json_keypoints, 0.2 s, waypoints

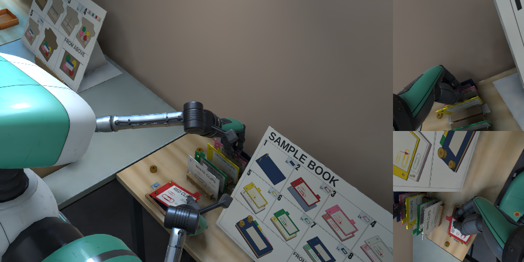R 481 28 50, 53 80 -29, 14 -42 -90, 0, tips 15 40 124, 21 54 125, 4 51 125, -13 48 121, -28 50 109. L 668 50 92, 14 -17 -98, -99 -7 -13, 0, tips 15 -38 124, 17 -54 126, 6 -43 74, -10 -40 66, -21 -39 60. Base. Camera -54 -510 1000, 52 52 -68, 73 -68 4
{"right": {"points": [417.8, -67.6, 85.5, 479.8, 32.2, 59.3, 482.6, 23.7, 41.3], "thumb": [15.1, 39.8, 123.9], "index": [21.0, 53.6, 124.7], "middle": [3.6, 50.8, 125.2], "ring": [-12.5, 48.2, 121.3], "little": [-27.8, 49.8, 109.4]}, "left": {"points": [651.8, 71.0, 209.4, 658.5, 49.5, 91.1, 678.3, 50.9, 93.7], "thumb": [15.2, -38.5, 124.3], "index": [16.5, -54.3, 125.7], "middle": [6.4, -43.4, 74.3], "ring": [-10.1, -40.2, 65.8], "little": [-21.5, -39.3, 59.5]}, "base": [0.0, 0.0, 0.000]}

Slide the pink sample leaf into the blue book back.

{"right": {"points": [417.9, -67.7, 82.6, 480.0, 32.1, 56.4, 482.7, 23.7, 38.5], "thumb": [14.4, 49.9, 120.4], "index": [20.5, 47.3, 122.2], "middle": [3.9, 47.8, 123.8], "ring": [-13.1, 47.3, 121.4], "little": [-27.7, 49.8, 109.4]}, "left": {"points": [651.8, 71.0, 209.5, 658.3, 49.5, 91.2, 678.5, 50.9, 93.8], "thumb": [15.2, -41.5, 124.3], "index": [16.7, -51.0, 125.6], "middle": [6.4, -43.3, 74.3], "ring": [-10.1, -40.1, 65.8], "little": [-21.2, -39.1, 59.0]}, "base": [0.2, -0.2, 0.000]}
